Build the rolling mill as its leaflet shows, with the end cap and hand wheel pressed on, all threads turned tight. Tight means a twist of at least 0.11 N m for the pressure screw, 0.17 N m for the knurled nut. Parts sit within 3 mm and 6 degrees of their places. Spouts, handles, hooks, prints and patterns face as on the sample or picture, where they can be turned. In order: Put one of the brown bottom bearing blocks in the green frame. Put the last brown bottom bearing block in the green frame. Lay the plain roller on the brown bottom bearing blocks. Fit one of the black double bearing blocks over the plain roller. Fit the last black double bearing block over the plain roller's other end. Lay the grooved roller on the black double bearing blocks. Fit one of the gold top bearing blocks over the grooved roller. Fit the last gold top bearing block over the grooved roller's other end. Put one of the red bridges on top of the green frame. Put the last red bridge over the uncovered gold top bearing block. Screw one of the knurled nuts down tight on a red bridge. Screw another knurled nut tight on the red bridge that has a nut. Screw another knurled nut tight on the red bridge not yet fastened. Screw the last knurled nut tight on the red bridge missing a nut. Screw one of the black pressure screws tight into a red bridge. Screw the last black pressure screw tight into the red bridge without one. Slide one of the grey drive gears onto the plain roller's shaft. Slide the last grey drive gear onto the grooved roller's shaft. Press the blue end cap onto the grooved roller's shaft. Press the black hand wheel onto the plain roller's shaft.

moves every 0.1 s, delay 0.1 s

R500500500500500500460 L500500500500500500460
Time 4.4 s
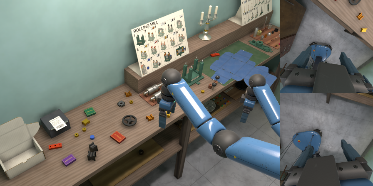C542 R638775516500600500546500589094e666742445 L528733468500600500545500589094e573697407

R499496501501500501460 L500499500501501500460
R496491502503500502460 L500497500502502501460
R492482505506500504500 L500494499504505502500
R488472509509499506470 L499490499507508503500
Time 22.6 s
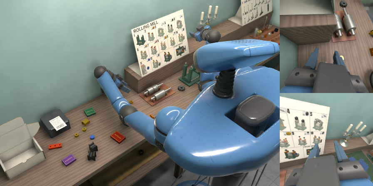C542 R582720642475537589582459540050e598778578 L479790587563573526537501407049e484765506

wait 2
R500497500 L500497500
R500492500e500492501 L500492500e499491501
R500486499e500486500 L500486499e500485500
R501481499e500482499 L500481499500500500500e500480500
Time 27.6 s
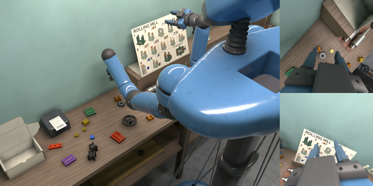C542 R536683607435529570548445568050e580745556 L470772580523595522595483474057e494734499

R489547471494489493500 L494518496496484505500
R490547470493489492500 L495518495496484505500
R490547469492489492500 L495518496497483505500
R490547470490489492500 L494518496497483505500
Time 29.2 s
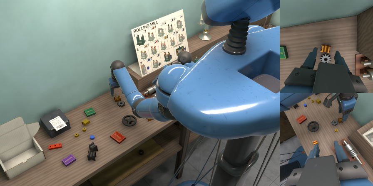C542 R519763555438577488472492596050e600767516 L464792576495599516594500535057e501742494

R491543471496489502500
R492539473496490502500
R493533477496492501500
R495524484498494501500
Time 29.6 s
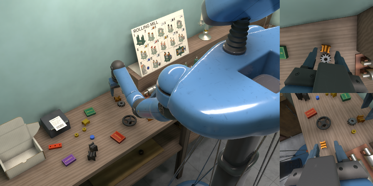C542 R515782542440575472456498590050e606769509 L464792576495599516594500534057e501742494

R497515490499496501500
R499507495
hold
hold
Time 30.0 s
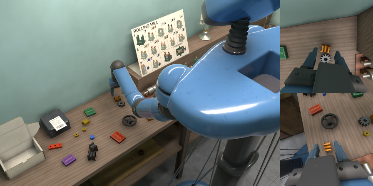C542 R513790537441573467451500587050e608769507 L464792576495599516594500534057e501742494

hold
hold
L499504500
L499509500
L499515500
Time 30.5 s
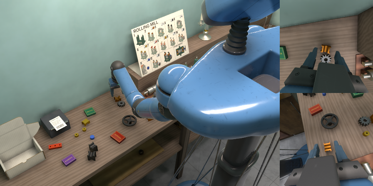C542 R514790537441573467451500587050e608769507 L464793576495599516594500534057e501742494

L499520500
L499521500500500501500
L500518500
L501512500
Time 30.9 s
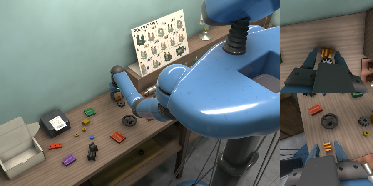C542 R514790537441573467451500587050e608769507 L463802576494599516594500534057e501742494

L500506500
L500502500
hold
hold
hold
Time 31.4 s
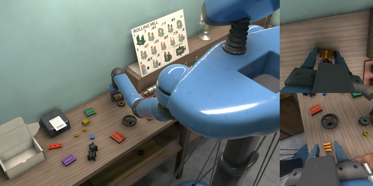C542 R514790537441573467451500587050e608769507 L463804576494599516594500534057e501742494

L500499500500500500460
L500499500500500500460
L500500500500500500460
hold
L500499499500500500460
L500499499500500500462
hold
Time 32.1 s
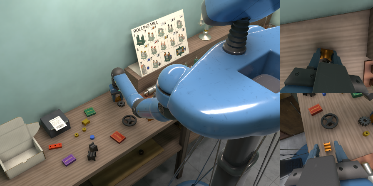C542 R514790537441573467451500587050e608769507 L463804576494599516594500534037e501742494

hold
L500498500
L500495500
L500490498
L500485494500499500500
